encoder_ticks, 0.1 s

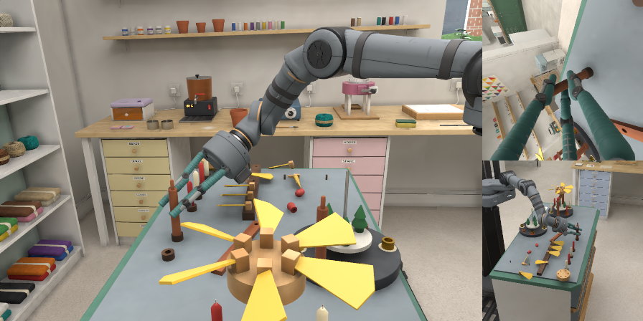R joints -36 47 77 61 54 71 89, 734 241 908, 29 79 -53, 32 -61 -73, 27. Torso joints 810. Base. Camera 196 715 1256, 56 -76 -33, -81 -58 -4
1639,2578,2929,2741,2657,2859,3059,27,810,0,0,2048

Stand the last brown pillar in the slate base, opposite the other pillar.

1635,2583,2912,2753,2653,2862,3063,0,810,0,0,2048
